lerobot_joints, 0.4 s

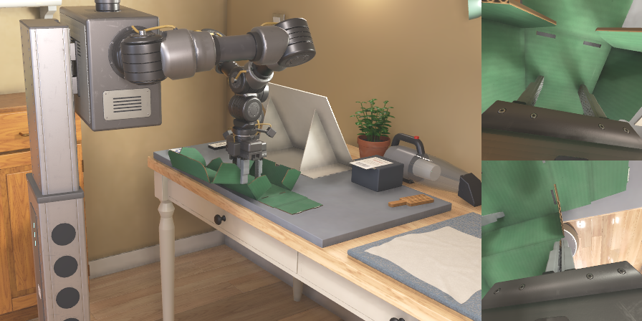R joints 95 3 -122 111 -58 -4 2, 401 -67 100, -3 -1 -100, 23 -97 1, 3. L joints 82 8 -114 88 -65 -7 92, 485 81 39, 0 0 -100, 98 21 0, 68. Torso joints 776. Base. Camera -374 -1782 733, 39 87 -29, 91 -41 1
{"right_j1.pos": 95.3, "right_j2.pos": 3.2, "right_j3.pos": -122.3, "right_j4.pos": 111.0, "right_j5.pos": -58.5, "right_j6.pos": -3.8, "right_j7.pos": 1.5, "right_grip.pos": 2, "left_j1.pos": 81.9, "left_j2.pos": 8.4, "left_j3.pos": -114.0, "left_j4.pos": 88.4, "left_j5.pos": -64.6, "left_j6.pos": -7.3, "left_j7.pos": 92.0, "left_grip.pos": 62, "t1.pos": 775.5, "forward.pos": 0.0, "left.pos": 0.0, "turn_left.pos": 0.0}

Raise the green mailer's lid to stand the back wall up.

{"right_j1.pos": 95.4, "right_j2.pos": 2.5, "right_j3.pos": -123.3, "right_j4.pos": 105.6, "right_j5.pos": -56.8, "right_j6.pos": -3.0, "right_j7.pos": -1.5, "right_grip.pos": 0, "left_j1.pos": 81.0, "left_j2.pos": 8.0, "left_j3.pos": -114.7, "left_j4.pos": 87.4, "left_j5.pos": -63.8, "left_j6.pos": -7.6, "left_j7.pos": 90.9, "left_grip.pos": 64, "t1.pos": 773.1, "forward.pos": 0.2, "left.pos": 0.0, "turn_left.pos": 0.0}
